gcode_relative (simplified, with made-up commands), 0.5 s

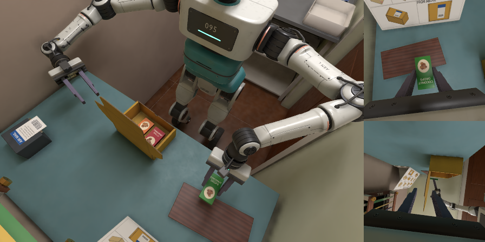R 562 -278 176, 20 96 -21, -98 21 1, 50. L 555 309 92, 38 2 -93, 4 -100 -1, 53. Base. Camera 733 247 794, -42 -23 -88, -57 82 6

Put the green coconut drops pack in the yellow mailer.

T2 G91 G1 X-46.6 Y-134.6 Z14.4 A-0.1 B0.2 C-3.7 S51.2
